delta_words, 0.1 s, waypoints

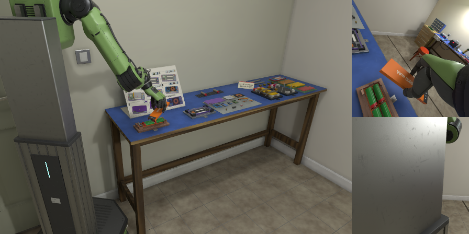R -90 582 1299, 2 100 8, 89 2 -45, 26, tips 15 19 124, 15 74 125, 7 46 63, -10 43 55. Base. Camera 722, 0 44 90, 100 -1 0

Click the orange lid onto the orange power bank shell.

R left 24 down 16 away 12 cw 13 tipleft 3 close 15t502521496i503478495m500500500r500499501
